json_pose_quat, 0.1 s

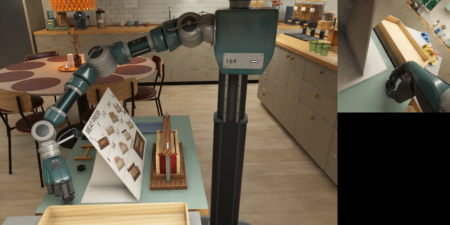R 410 -542 11, 0 -1 -100, 73 69 0, 24, tips 15 24 124, 24 64 126, 7 63 125, -10 40 61, -21 41 55. Base. Camera 1105 -67 622, -91 -16 -38, -17 99 -2
{"arm": {"position": [0.410, -0.542, 0.011], "rotation": [0.001, 0.395, 0.919, -0.003], "gripper": 0.024, "thumb": [0.015, 0.024, 0.124], "index": [0.024, 0.064, 0.126], "middle": [0.007, 0.063, 0.125], "ring": [-0.010, 0.040, 0.061], "little": [-0.021, 0.041, 0.055]}, "base": [0.000, 0.000, 0.000]}

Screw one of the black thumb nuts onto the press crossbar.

{"arm": {"position": [0.409, -0.542, 0.013], "rotation": [0.002, 0.395, 0.919, -0.003], "gripper": 0.009, "thumb": [0.016, 0.036, 0.121], "index": [0.023, 0.058, 0.124], "middle": [0.006, 0.057, 0.123], "ring": [-0.010, 0.040, 0.058], "little": [-0.021, 0.041, 0.053]}, "base": [0.000, 0.000, -0.001]}
